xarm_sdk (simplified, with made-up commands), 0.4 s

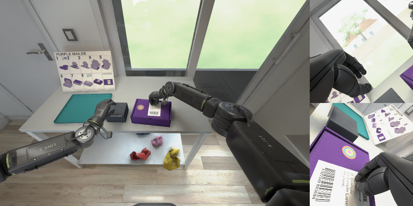R 653 8 883, 5 7 -100, 49 87 9, 1, tips 10 34 104, 17 47 105, 4 47 106, -11 48 102, -23 49 91. L 554 218 964, 77 -17 -62, -60 14 -79, 20, tips 13 -23 105, 17 -55 105, 3 -56 105, -11 -56 103, -23 -58 92. Base. Head 0 45. Camera 135 0 1417, 71 0 -71, 0 -100 0
right.set_servo_cartesian([653.4, 8.1, 883.1, 175.1, 0.3, 150.6])
right.set_gripper_position(5)
right.move_thumb(9.8, 34.0, 103.5)
right.move_index(17.2, 46.7, 105.4)
right.move_middle(3.6, 47.4, 105.6)
right.move_ring(-10.7, 47.7, 102.4)
right.move_little(-22.9, 49.2, 91.4)
left.set_servo_cartesian([554.5, 218.0, 963.6, -128.0, 0.1, -102.8])
left.set_gripper_position(211)
left.move_thumb(12.7, -23.0, 104.6)
left.move_index(17.1, -55.3, 105.4)
left.move_middle(3.0, -55.9, 105.3)
left.move_ring(-10.6, -56.3, 102.6)
left.move_little(-23.0, -58.0, 91.9)
base.move(0.0, 0.0, 0.0)
head.move(-0.1, 45.0)

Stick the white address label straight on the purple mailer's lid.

right.set_servo_cartesian([628.2, 3.8, 881.1, 175.1, 0.3, 150.6])
right.set_gripper_position(28)
right.move_thumb(12.8, 31.7, 104.5)
right.move_ring(-10.8, 47.7, 102.6)
right.move_little(-23.6, 49.5, 91.3)
left.set_servo_cartesian([555.0, 218.6, 962.9, -128.0, 0.0, -102.8])
left.set_gripper_position(212)
left.move_thumb(12.6, -23.1, 104.6)
left.move_index(17.2, -55.9, 105.8)
left.move_middle(3.1, -55.3, 105.0)
left.move_ring(-10.5, -56.7, 102.6)
left.move_little(-23.4, -57.9, 92.1)
head.move(-0.1, 44.9)
